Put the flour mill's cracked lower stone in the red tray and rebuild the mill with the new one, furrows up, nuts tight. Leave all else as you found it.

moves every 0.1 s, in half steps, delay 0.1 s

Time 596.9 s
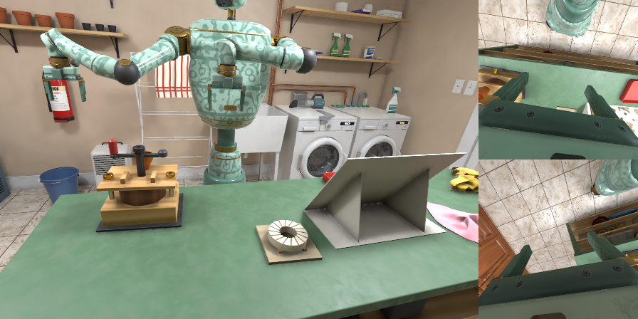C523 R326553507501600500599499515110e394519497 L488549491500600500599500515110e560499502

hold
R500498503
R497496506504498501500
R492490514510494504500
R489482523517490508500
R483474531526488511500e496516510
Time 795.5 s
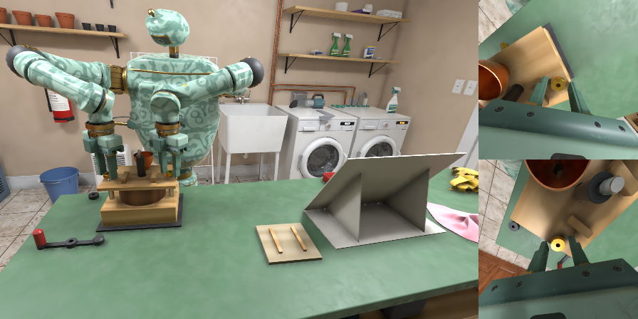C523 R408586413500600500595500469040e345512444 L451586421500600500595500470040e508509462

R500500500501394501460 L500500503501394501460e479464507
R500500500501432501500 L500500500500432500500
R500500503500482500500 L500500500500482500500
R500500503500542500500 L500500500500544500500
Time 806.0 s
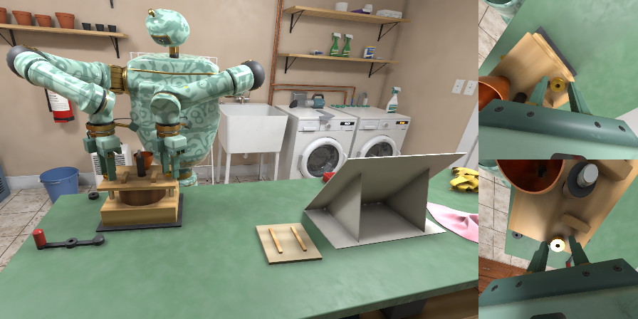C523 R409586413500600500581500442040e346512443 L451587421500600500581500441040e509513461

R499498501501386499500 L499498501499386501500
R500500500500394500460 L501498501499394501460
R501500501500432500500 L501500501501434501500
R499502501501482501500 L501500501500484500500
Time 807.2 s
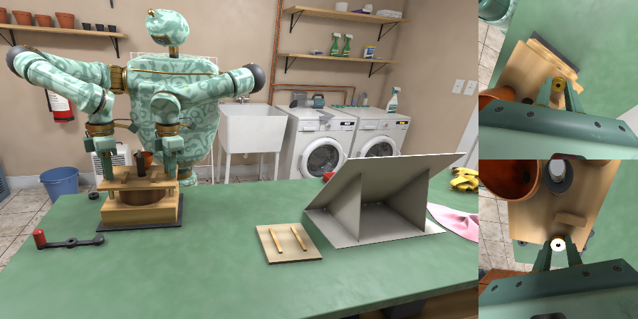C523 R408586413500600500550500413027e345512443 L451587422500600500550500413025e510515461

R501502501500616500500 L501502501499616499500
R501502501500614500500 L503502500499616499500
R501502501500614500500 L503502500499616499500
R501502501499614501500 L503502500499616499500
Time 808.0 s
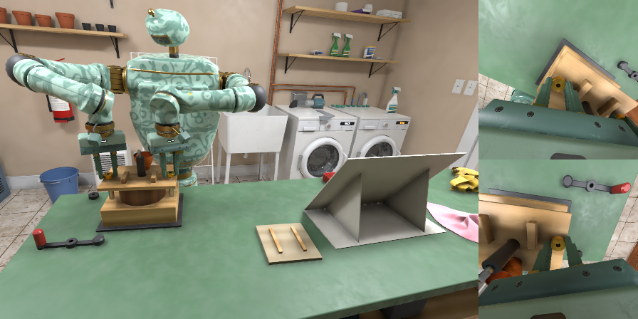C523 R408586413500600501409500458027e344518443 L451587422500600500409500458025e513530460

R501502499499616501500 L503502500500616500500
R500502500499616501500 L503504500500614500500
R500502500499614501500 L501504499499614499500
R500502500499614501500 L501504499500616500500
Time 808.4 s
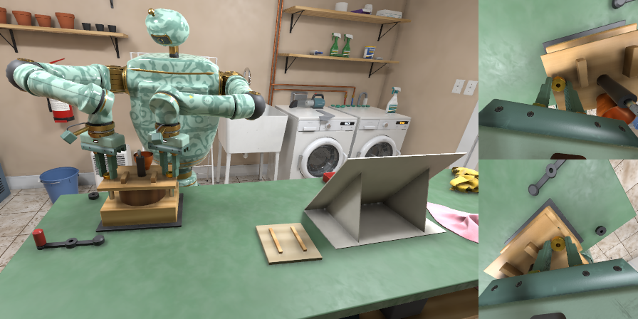C523 R408586413500600500412500548027e343522443 L451587422500600500412500548025e512538461

R500502500500616500500 L500504500500616500500
R500502500500610500500 L501504501500608500500
R501502501500570500500 L501504501500568500500
R500502500500528500500 L501504501500526500500
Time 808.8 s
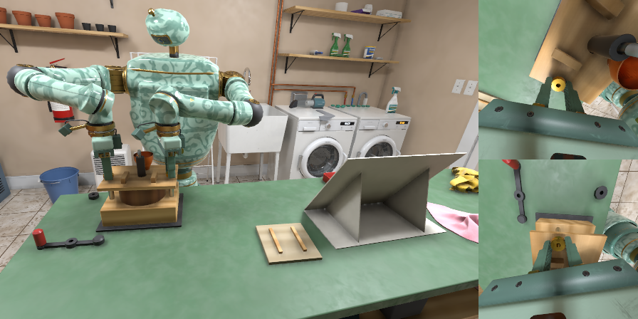C523 R408586413500600500461500592027e343525443 L451587422500600500462500592025e511543461

L501504501500506500500
hold
hold
R500500500500502500513 L500502500500500500515
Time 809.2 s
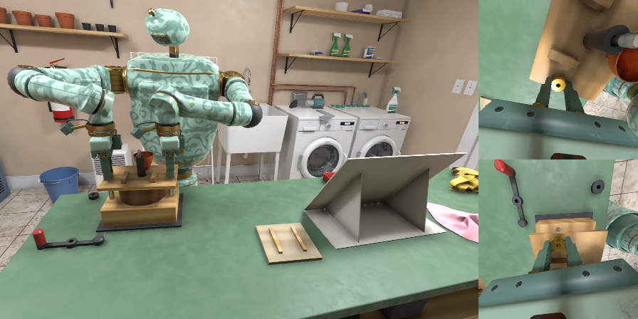C523 R408586413500600500466500594027e343526443 L451587422500600500466500594025e510544461

R500500500500494500500 L500500500500492500500
R500498500500454500500 L500498500500454500500
R501498501500412500500 L501498501499414501500
R501498501500392500500 L501498501499392501500
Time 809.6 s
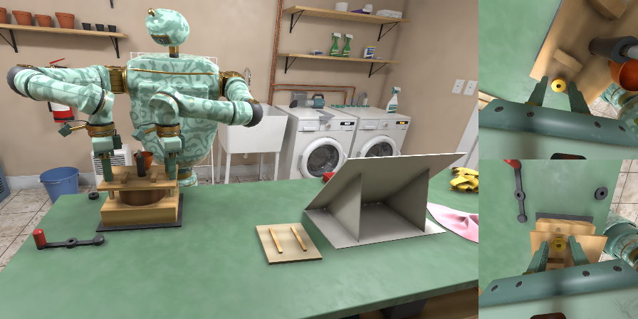C523 R408586413500600500446500584040e343525443 L451587421500600501446500584040e511543461

R500498503500388500500 L501498501500388500500
R499498501500386500500 L500498500500386500500
R499500501501386499500 L499498501500386500500
R500498500501388499500 L499498501500388500500
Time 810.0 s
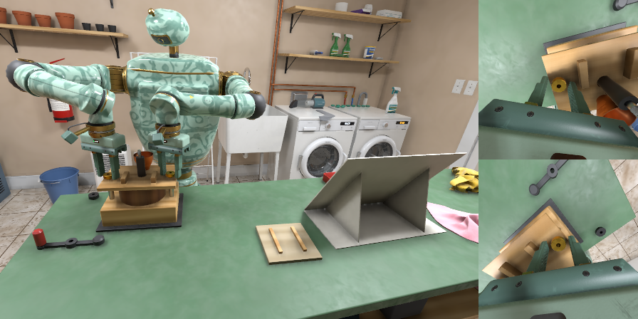C523 R408586413500600500402500518040e343522443 L451587421500600500402500518040e512536461

R500498500500388500500 L500498500500386500500
R499498501500386500500 L500498500500386500500
R499500501500386500500 L500498503500388500500
R500500503500386500500 L500498503500388500500
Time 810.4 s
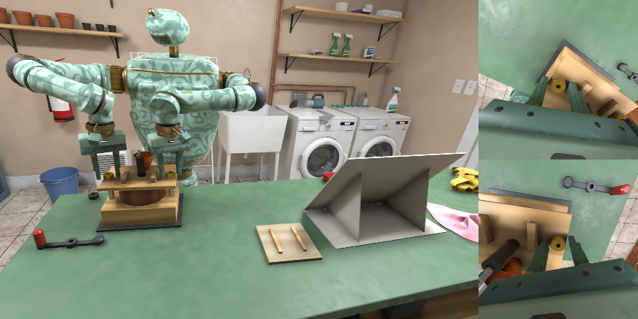C523 R408586413500600500421500439040e344518443 L451587421500600500421500439040e512529460

R501498501500388500500 L499498501500388500500
R500498500501388499500 L500498500500386500500
R500498500501386499500 L500498500499386501500
R499500501500386500500 L500498500499386501500
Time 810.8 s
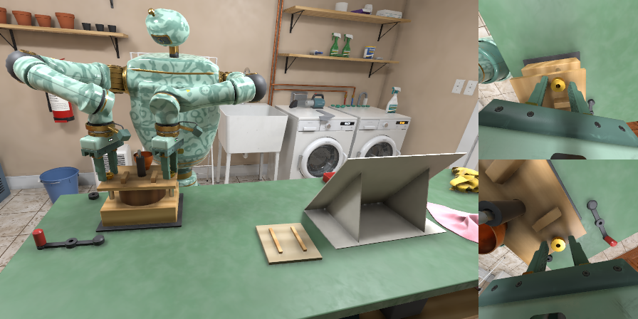C523 R409586413500600500491500400040e344516443 L451587422500600500491500400040e512522460

R500500503500386500500 L500500503501388501500
R500498500500388500500 L500500503501388501500
R500498500500388500500 L500498500500388500500
R500498500500386500500 L500498500500386500500e482458504
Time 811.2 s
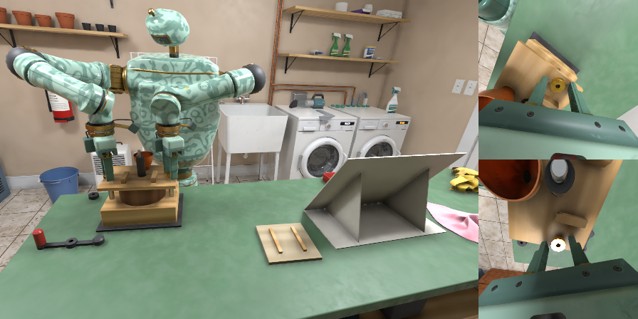C523 R409586413500600500575500433040e345513443 L451587422500600500574500433040e509513461

R499500501501386501500 L500498500500386500500
R500498503501388501500 L499498501500386500500
R501500501500394500460 L499498501499394501460
R501500501500432500500 L501498501499434501500
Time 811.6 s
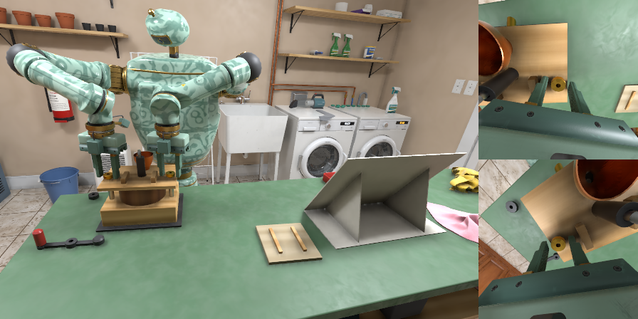C523 R409586413500600500600500508032e346511444 L451587421500600500600500509027e505505462

R500500500500482500500 L501500501501484501500
R500500500500542500500e503496500 L500500503501542501500
R500500500500588500500 L500500503500588500500
R500500500500610500500 L500500503500610500500
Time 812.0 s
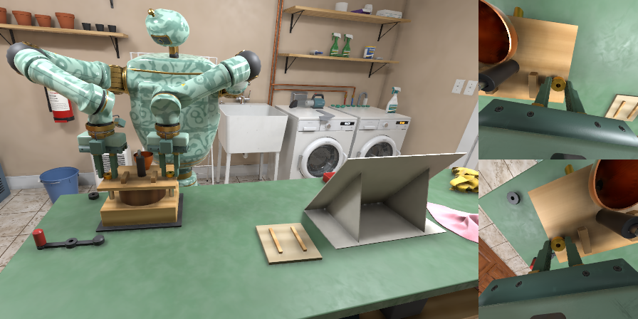C523 R409587413500600500600500498027e346510444 L451587421500600500600500498027e505506462

R500500500500614500500 L501500501500616500500e517536494
R500500500500614500500 L501502501500616500500
R500500500499614501500 L501502501500614500500
R500500500499614501500 L501502501500614500500
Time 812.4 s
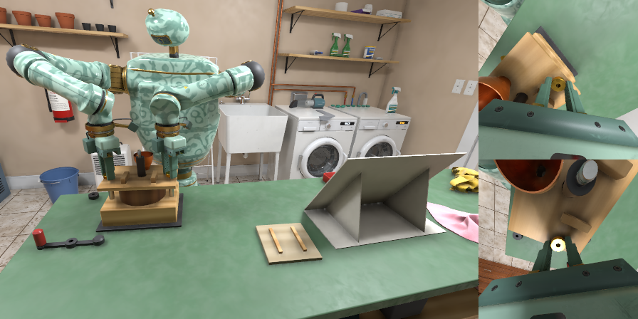C523 R408587413500600500566500425027e346512443 L451587421500600500566500425027e509513461

R500500500499614501500 L501502501500614500500
R501500501500614500500 L503502500499614499500
R501500501500614500500 L503502500499616499500
R501500501499612501500 L503502500499614499500
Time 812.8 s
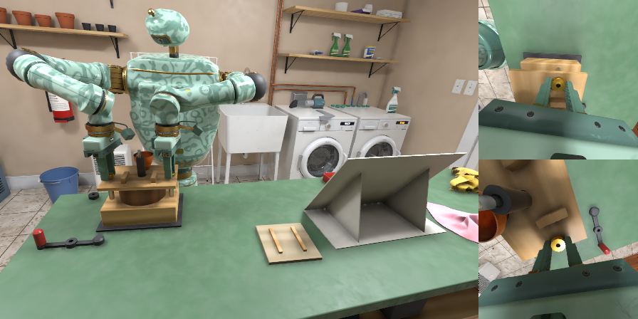C523 R408587413500600501479501402027e345515443 L451587422500600500479500402027e512523460

R501500501499614501500 L503502500500614500500
R501500501497614500500 L503502500500614500500
R501500501497614500500 L503502500499616499500e504530501
R501500501499614501500 L503502500499616499500
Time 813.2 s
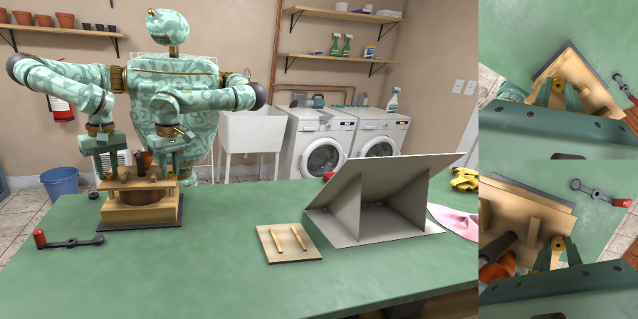C523 R408587413500600500419500441027e344517443 L451587422500600501420500441027e512529460

R501500501500612500500 L503502500500614500500
R501500501499612501500 L501502499500614500500
R501500501499614501500 L501502499500614500500
R501500501500614500500 L501502499500614500500
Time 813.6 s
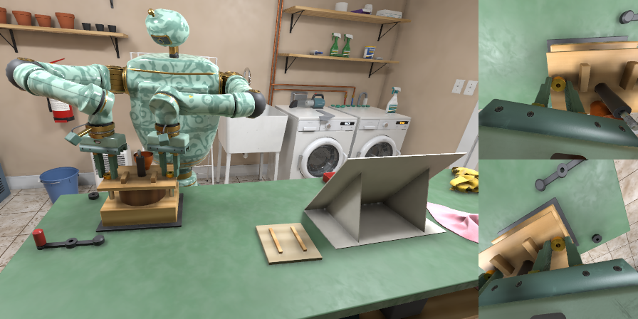C523 R408587413500600500402500520027e343521443 L451587422500600501402500520027e512535460

R501500501500612500500 L501502499499614501500
R501500501500612500500 L501502499499614501500
R501500501500606500500 L500502500500606500500
R501500501500568500500 L500502500500568500500
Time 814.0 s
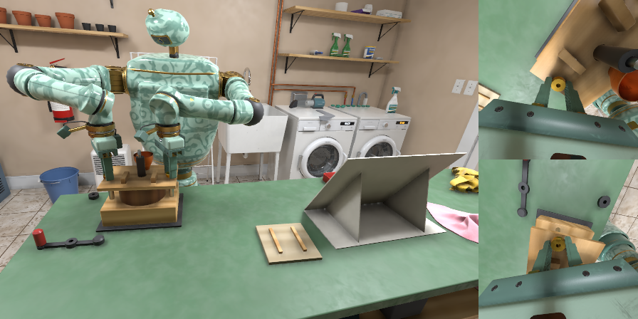C523 R408587413500600500448500586027e343525443 L451587422500600500448500585027e511542461

L500502500500526500500
R501500501500504500500
hold
hold
R501500501500500500513 L500502500499500501513
